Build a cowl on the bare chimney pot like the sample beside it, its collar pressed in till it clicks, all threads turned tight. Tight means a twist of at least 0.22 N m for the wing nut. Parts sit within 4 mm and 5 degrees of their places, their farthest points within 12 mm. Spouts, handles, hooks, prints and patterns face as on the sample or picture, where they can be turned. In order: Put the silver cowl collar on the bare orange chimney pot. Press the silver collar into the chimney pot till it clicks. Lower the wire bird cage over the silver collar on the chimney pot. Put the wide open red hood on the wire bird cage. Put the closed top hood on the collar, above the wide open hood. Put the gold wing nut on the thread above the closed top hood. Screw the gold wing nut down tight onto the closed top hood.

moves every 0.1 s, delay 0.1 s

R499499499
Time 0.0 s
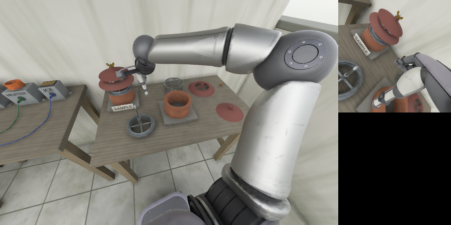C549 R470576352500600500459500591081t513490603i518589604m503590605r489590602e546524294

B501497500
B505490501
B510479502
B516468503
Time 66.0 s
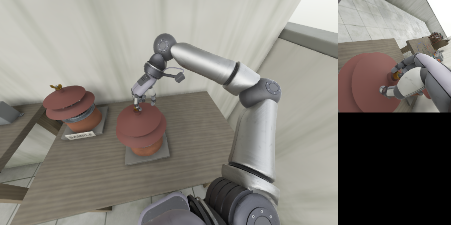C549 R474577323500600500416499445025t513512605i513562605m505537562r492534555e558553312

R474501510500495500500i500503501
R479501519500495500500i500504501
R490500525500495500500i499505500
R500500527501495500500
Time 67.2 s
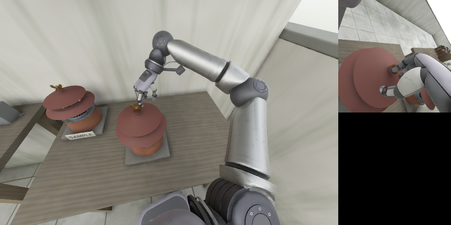C549 R477577328500600499428499431026t513512605i512564605m505537563r492534555e554554313

R477500482500495499500
R472500492500495500500i501502501e476499507
R472500505500495500500i500504501
R476500515500495500500i500505501
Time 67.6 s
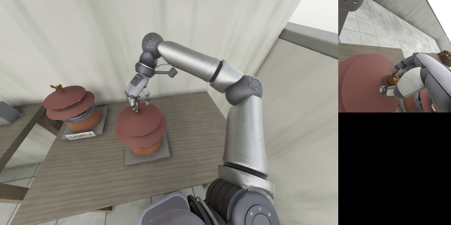C549 R469577324500600500432500426025t513512605i514562605m505537563r492534555e547553315

R485500523500495500500i499505500
R495500527500495500500
R508500525501495500500i498502500
R517500520501495500500
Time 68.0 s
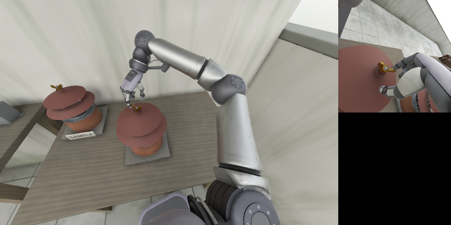C549 R467577333500600499437500422028t513512605i513569606m505537563r492534555e540554317

R523500508501495500500i499498500
R524500498500495500500i500496500
R519500489500495500500i500494499
R512500485500495500500i501494499
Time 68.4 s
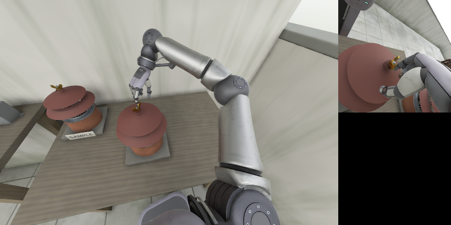C549 R474578334500600500442500419029t513512605i511570605m505537563r492534555e544554316

R504499487500494500500i502494500
R498499492500494500500i502497500
hold
hold
